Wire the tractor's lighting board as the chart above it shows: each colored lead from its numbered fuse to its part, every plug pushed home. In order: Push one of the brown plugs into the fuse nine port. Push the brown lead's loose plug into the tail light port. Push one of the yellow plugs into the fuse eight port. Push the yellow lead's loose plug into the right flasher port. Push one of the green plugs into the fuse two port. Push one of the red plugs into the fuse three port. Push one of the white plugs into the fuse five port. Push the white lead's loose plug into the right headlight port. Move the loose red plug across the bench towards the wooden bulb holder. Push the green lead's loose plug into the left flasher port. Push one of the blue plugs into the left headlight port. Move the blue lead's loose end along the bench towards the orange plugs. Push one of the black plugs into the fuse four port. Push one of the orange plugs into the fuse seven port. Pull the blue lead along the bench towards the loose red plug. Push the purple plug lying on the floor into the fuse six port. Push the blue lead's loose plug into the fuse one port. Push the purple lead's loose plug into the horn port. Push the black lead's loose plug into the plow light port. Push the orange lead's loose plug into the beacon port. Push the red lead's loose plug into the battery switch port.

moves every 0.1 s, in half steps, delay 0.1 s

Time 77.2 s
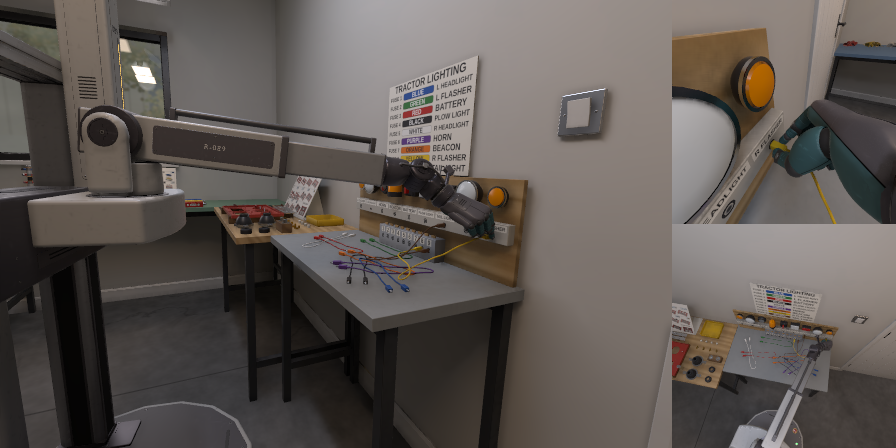C509 R596541463554578533553499415000t516540621i515564622m507532570r492528564l483531556e528502464

R502500494t500499500i500499500r500500499
R499496494t500497500i500502500r500500499
R483484496t501497499i500503500
R462472498500498500500t501497499
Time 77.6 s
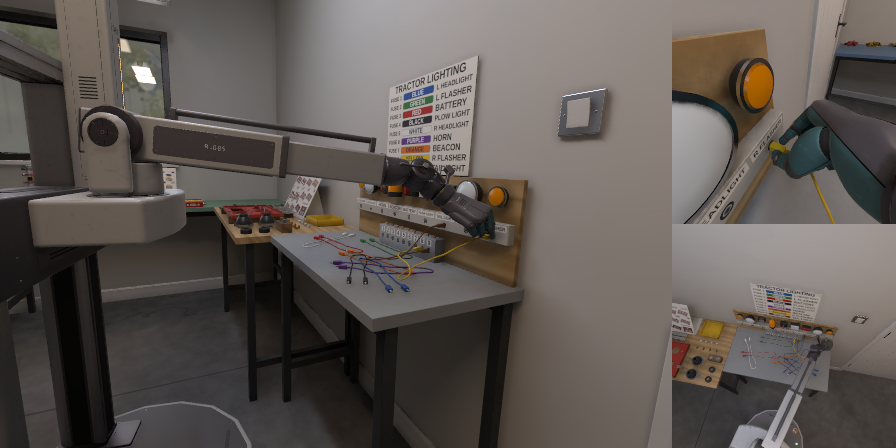C509 R595540462553578533553500416000t516537622i515565623m507532570r492528564l483531556e527501463

R438464515497490501500t500496500i500501500m500500503r500500503l500500502
R423462534497484501500t499494501m500502511r500501506l500500508
R417468552497482501500t498492501i499503500m500502508l500499508
R417478567497480501500m500501505r499502509l500501509
